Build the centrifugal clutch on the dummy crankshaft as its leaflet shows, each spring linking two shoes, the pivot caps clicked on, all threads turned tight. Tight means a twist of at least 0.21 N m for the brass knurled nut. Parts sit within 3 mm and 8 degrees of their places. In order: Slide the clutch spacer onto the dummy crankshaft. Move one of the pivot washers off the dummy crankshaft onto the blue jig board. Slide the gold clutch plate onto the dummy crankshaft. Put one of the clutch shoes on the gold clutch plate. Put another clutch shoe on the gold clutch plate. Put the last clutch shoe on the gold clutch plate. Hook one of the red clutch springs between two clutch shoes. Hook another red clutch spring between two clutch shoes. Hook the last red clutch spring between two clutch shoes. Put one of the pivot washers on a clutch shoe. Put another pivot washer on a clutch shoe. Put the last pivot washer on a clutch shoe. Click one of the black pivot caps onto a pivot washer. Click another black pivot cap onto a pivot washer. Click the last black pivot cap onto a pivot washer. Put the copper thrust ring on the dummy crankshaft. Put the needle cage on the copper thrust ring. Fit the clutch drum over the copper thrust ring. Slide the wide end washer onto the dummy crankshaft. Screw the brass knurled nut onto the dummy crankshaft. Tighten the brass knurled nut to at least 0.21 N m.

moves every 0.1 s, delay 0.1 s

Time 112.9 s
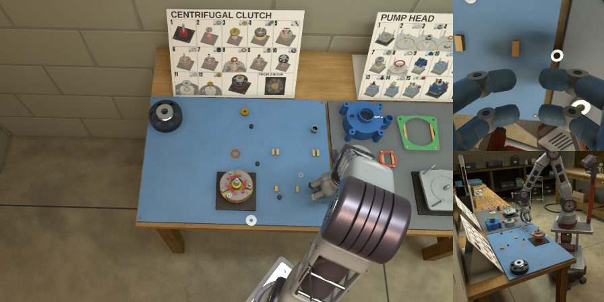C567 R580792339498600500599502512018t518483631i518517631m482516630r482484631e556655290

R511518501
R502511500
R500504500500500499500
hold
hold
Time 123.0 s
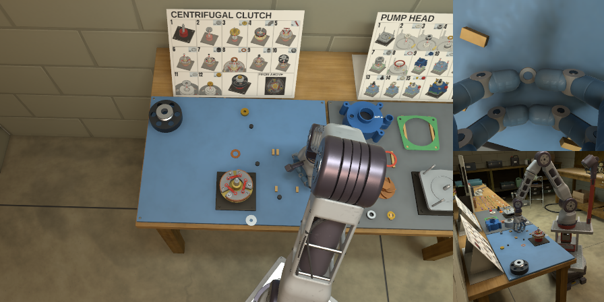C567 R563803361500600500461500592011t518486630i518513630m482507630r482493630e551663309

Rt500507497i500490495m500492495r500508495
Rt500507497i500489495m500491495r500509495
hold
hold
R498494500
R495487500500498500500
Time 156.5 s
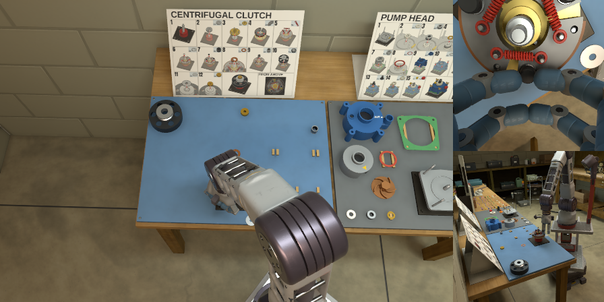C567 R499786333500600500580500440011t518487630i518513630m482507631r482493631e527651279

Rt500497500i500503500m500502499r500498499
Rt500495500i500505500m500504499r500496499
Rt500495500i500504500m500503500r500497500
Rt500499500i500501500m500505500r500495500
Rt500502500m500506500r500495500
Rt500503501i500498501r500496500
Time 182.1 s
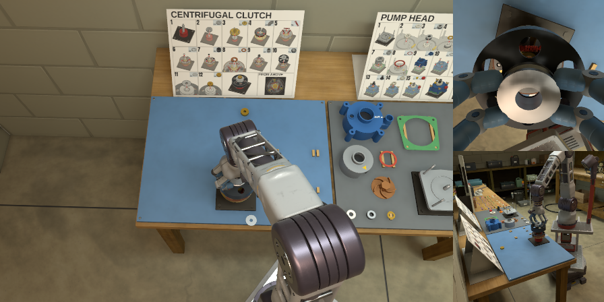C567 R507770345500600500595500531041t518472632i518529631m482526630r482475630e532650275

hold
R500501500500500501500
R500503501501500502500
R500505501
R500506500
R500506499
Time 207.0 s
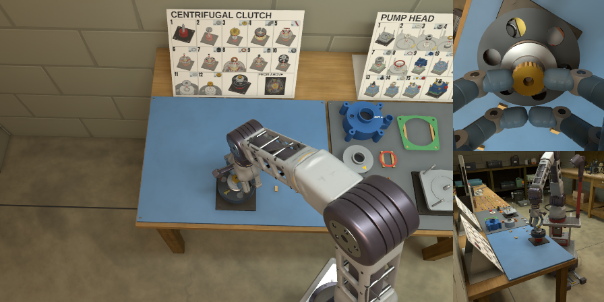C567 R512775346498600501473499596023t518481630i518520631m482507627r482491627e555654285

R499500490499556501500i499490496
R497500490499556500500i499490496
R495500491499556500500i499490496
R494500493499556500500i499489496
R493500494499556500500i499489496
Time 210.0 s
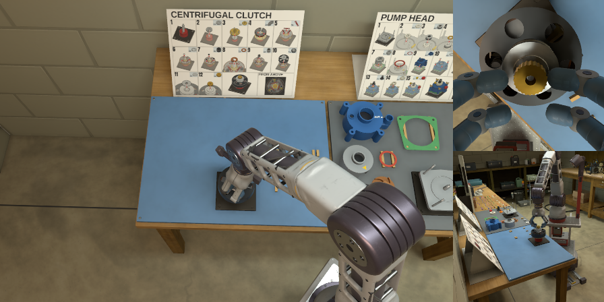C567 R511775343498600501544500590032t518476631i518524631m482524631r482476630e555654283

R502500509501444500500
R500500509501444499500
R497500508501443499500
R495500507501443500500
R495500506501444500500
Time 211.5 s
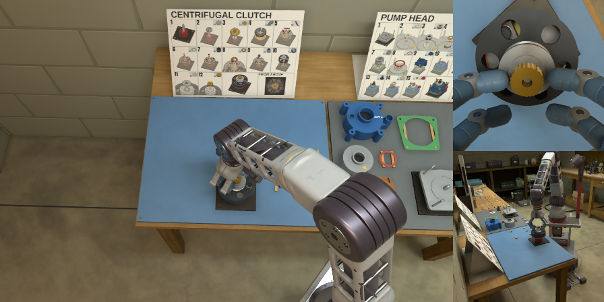C567 R503775347498600501456500410032t518476631i518524631m482524631r482476630e551656287

R499500492501444500500t500505500i500495500m500495500r500505500
R500500492501448499500i500495500m500495500
R501500495501467499500t500501500i500495500m500495500r500505500
R500500498500488500500t500498500i500500499m500495500r500505500
Ri500500499r500505500
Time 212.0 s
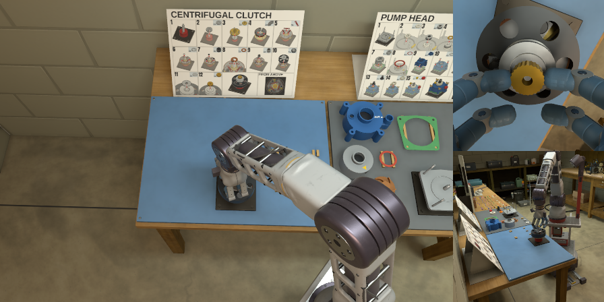C567 R503775344498600501536501407025t518479631i518520631m482518631r482481630e551655285

R500500500t500503498i500494497m500496498r500503498
Rt500507497i500489496m500493496r500506496
Rt500509496i500486494m500490494r500509495
R500499501500503500500r500507496
R499499503500516500500t500510496i500485494m500494498r500507498
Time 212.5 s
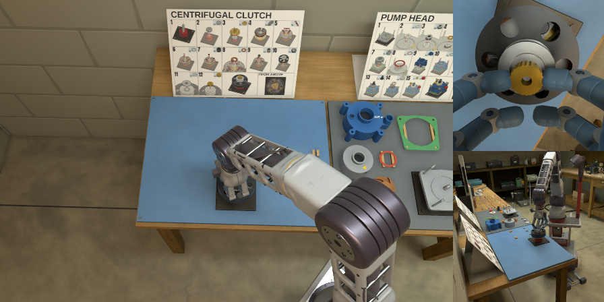C567 R503776343498600501536501407023t518480630i518518630m482510627r482489627e551655285

R499500505499531500500
R500500507499544500500i500485493r500503500
R502500508499552500500m500498499r500502499
R503500508499555500500t501508496i500487494m500499500r500500499
R505500507499556500500t501506497i500489495m500501501r500499501
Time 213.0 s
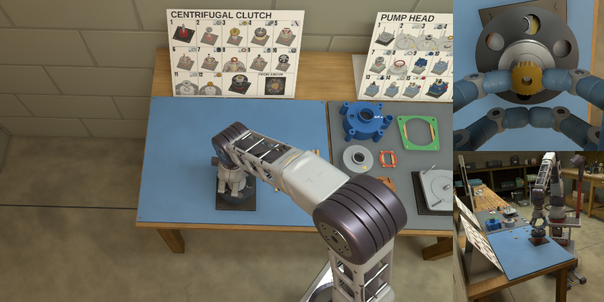C567 R503775347498600500465500406022t518480631i518518631m482506626r482493626e551656288

R507501506499556500500t500505497i500490496m500502501r500497501
R508501504499556500500i500491496m500503501r500497501
R509500502499556501500t500504498m500503501r500497501
R510500500499556501500t500505498r500499501
R510501499499556500500t500506498i500490495m500499500r500501500
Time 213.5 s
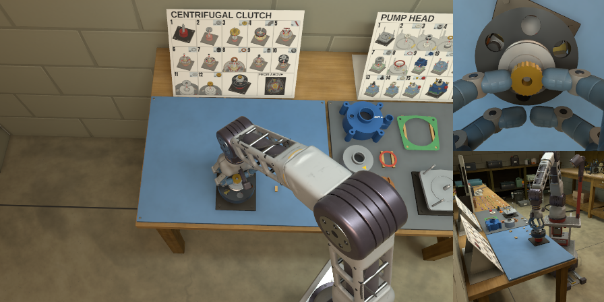C567 R506775350498600501401498483023t518480631i518519631m482509628r482489628e552656288

R509501497499556500500t500506497i500488494m500497499r500503499
R508500495499556500500t500506497
R508500494499556500500
R507501492499556500500t500506498
R505501491499556501500t500505498m500501500r500499500
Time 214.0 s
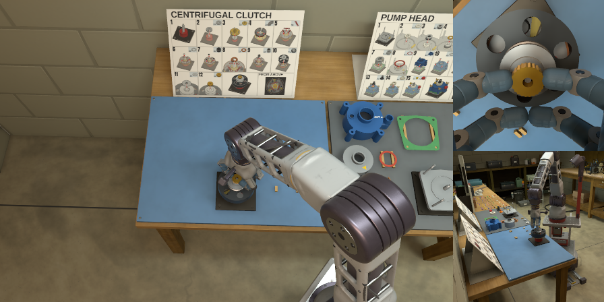C567 R511776348498600501436498577022t518481631i518519631m482507627r482492627e554655286

R503500490499556501500i500489495
R501500490499556500500t500504498m500502500
R499500490499556500500i500490496m500502501r500499501
R497500490499556500500
R496500491499556500500i500489495
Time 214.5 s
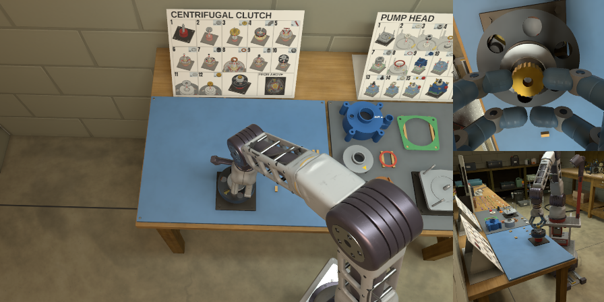C567 R511776344498600501535500594023t518481631i518519632m482509627r482491628e555654284

R494501492499556501500m500499500
R492501493499556501500
R491500495499556500500
R491500497499556500500r500500499
R491500499499556501500t500503499i500492497
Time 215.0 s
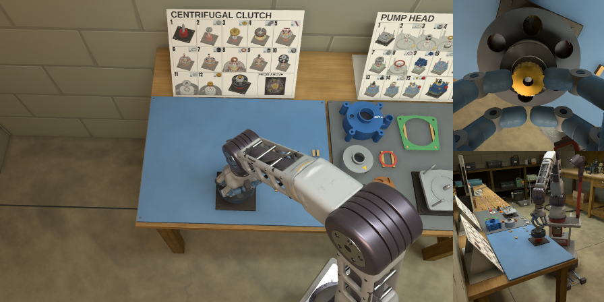C567 R508776341499600501599501516023t518481631i518519631m482508628r482490628e554654283

R491500501499556501500t500501500i500497499r500500501
R491500502499552500500t500500499i500501500m500501500r500500501
R494500501499532500500t500500499r500499500
R498500500500512500500t500499499m500502500r500498500
Ri500500499m500502500
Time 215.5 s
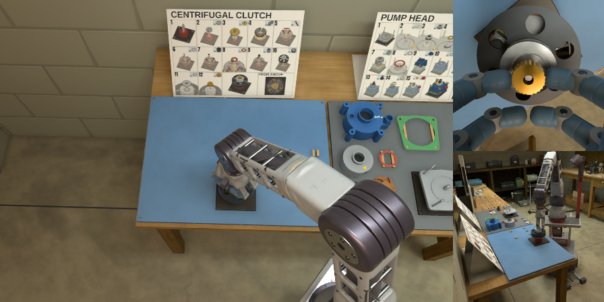C567 R504776342498600500580502439026t518479631i518521632m482509628r482490628e552655284

Rt500497500i500502500m500504500r500496500
Rt500493501i500506499m500510501r500491501
Rt500496500m500512502r500489501
Rt500499500i500503500r500491502
R500500500500497500500t500502500i500499500m500506502
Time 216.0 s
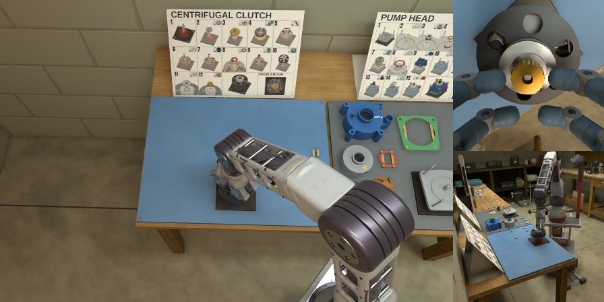C567 R504776342498600501579502439036t518473631i518525631m482518629r482482629e552655284

R502500499500484500500t500502500i500498500
R504500498500469500500
R506500497501456500500
R508501498501448500500
R509500500501445500500r500499500
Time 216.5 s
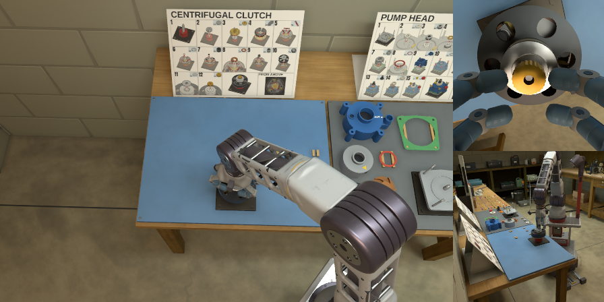C567 R506776341498600501599502486033t518476631i518524631m482524630r482477630e554654283

R508500502501444500500
R508500503501444499500
R507501505501444499500
R506500506501444500500
R504500507501444500500
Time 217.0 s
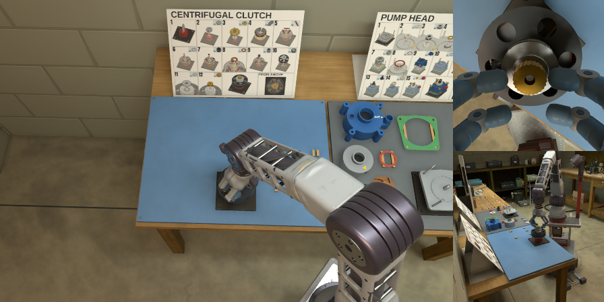C567 R510776342498600500562501579033t518476631i518524631m482524631r482476630e555654283

R503500508501443500500
R501500509501443499500
R499500508501444499500
R498500508501444500500
R496500508501444500500
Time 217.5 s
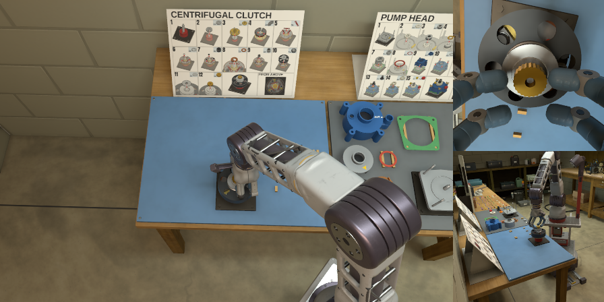C567 R511776346498600501463499593033t518476631i518524631m482524631r482476630e555655286

R495500506501444500500
R493500505501444499500
R492500504501444499500
R491500502501444500500
R492500500501444500500
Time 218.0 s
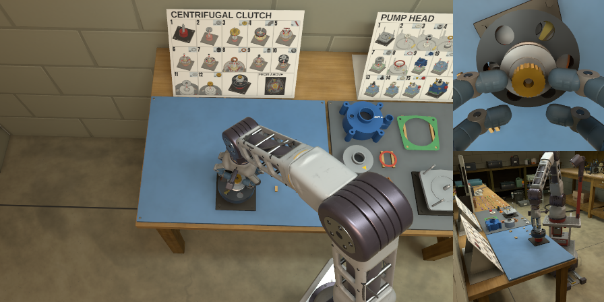C567 R508776349498600501401498514033t518476631i518524631m482524631r482476630e552656288

R492500499501444500500
R492500497501444499500
R493500495501444499500
R494500494501444500500
R496500493501444500500
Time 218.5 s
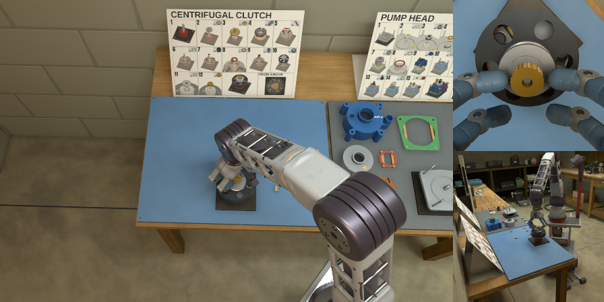C567 R504776348498600501439500421033t518476631i518524631m482524631r482476630e551656288

R497499492501444500500t500502500i500498500m500498500r500501500
R499500491501444500500t500505500i500495500m500495500r500505500
R501500492501448499500t500505500i500495500
R501500495500467499500t500501500i500495500m500495500r500505500
R500500498500488500500t500498499i500495499m500495500r500505500
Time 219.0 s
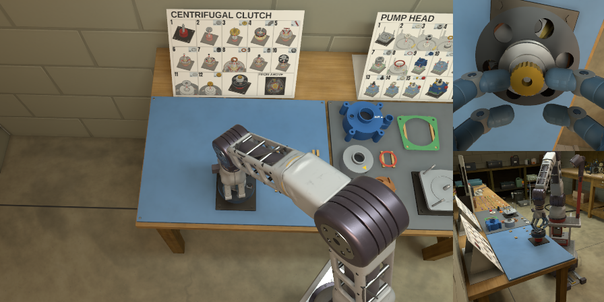C567 R503776344498600501532501405025t518479631i518520631m482519630r482480630e551655286

Ri500500499r500505500
Rt500502499i500497498m500498499r500502499
Rt500506498i500492496m500495497r500505497
Rt500508497i500487494m500491495r500509495
R500500501500503500500i500487494m500491495
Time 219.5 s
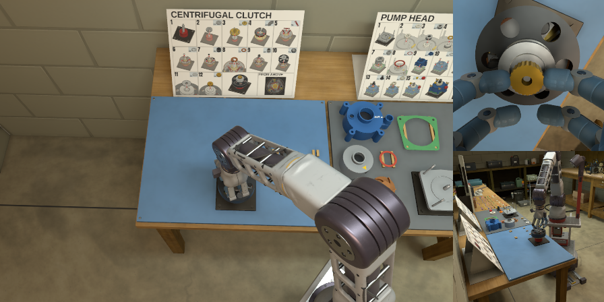C567 R503776344498600501536501407023t518480630i518519630m482513629r482487628e551655285

R499500503499516500500t500509497i500485494m500492497r500507497
R499499505499531500500
R500500507499544500500t500509496
R502500508499552500500i500485493
R503500508499555500500i500486493m500499500r500502500
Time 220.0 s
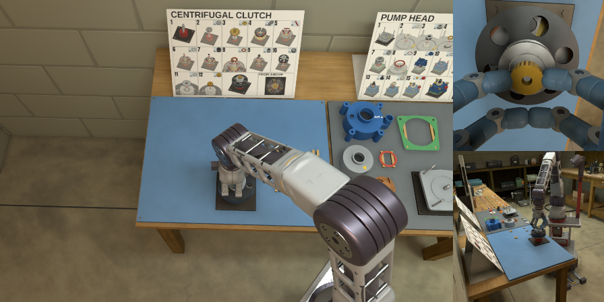C567 R503776346498600500485500401022t518481630i518518631m482506626r482493626e551656287

R505501507499556500500t500507496i500487494m500500501r500500501
R507501506499556500500t501506497i500489495m500502501r500499501
R508500504499556500500t501505498i500490496m500502501r500498501
R509500502499556500500i500491496m500503501r500498501
R509501500499556501500r500498501
